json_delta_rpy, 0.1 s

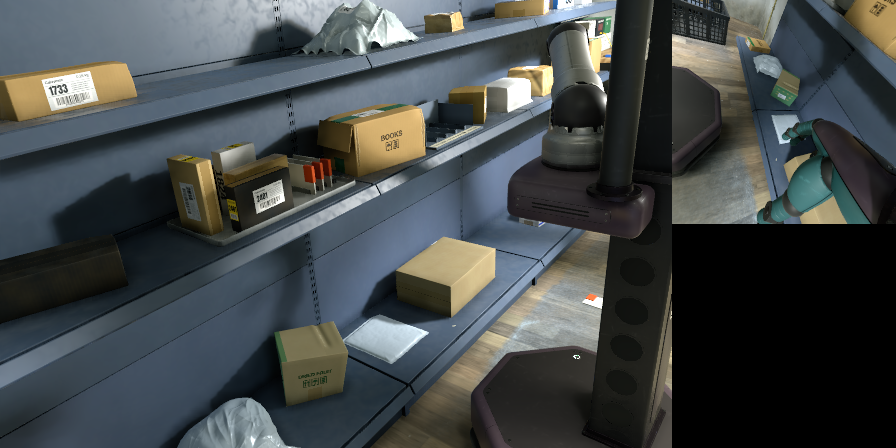R 272 -418 647, -11 9 -99, 63 78 0, 95, tips 15 -8 124, 24 102 125, 7 102 125, -9 40 66, -21 39 60. Base. Camera -316 1126 1258, 65 -65 -39, -73 -67 -10

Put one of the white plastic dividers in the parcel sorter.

{"arm": {"position": {"x": -3.0, "y": 2.4, "z": -3.9}, "rotation": {"roll": -0.8, "pitch": -1.3, "yaw": 4.9}, "grip": 0.98}}
